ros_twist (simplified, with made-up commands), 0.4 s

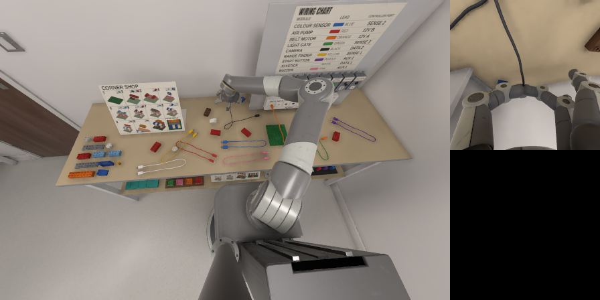R 781 61 75, 49 -7 -87, 28 96 8, 0, tips 0 -13 158, 30 94 177, 0 5 162, -30 94 176. Base. Head -4 62. Camera 5 152 824, 47 -3 -88, -7 -100 0

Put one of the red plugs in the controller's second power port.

twist: {linear: {x: -0.003, y: 0.018, z: -0.083}, angular: {x: -0.01, y: -0.02, z: 0.05}}
gripper: {position: 0.000}
thumb: {thumb_x: 0.000, thumb_y: -0.015, thumb_z: 0.013}
index: {index_x: 0.000, index_y: 0.000, index_z: 0.002}
middle: {middle_x: 0.000, middle_y: 0.023, middle_z: 0.023}
ring: {ring_x: 0.000, ring_y: -0.001, ring_z: -0.001}
cmd_vel: {linear: {x: 0.000, y: 0.000}, angular: {z: 0.000}}
head: {pan: 0.00, tilt: 0.00}
